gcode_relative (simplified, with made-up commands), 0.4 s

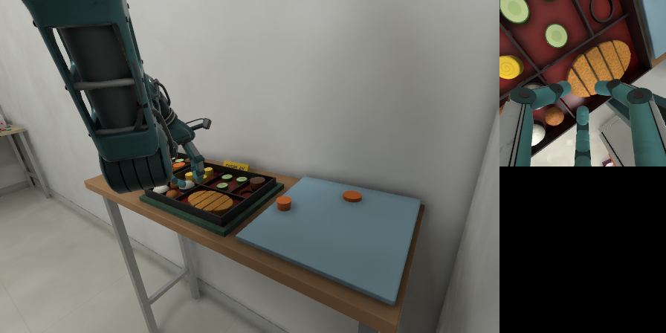R 353 261 72, 0 -33 -94, -85 -49 17, 38, tips 0 -27 152, 24 14 153, -23 14 152. Base. Camera -25 -260 345, 71 60 -38, 61 -78 -9

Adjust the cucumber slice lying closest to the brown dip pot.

G91 G1 X44.1 Y-13.4 Z10.4 A5.4 B-3.3 C-26.0 S37.5
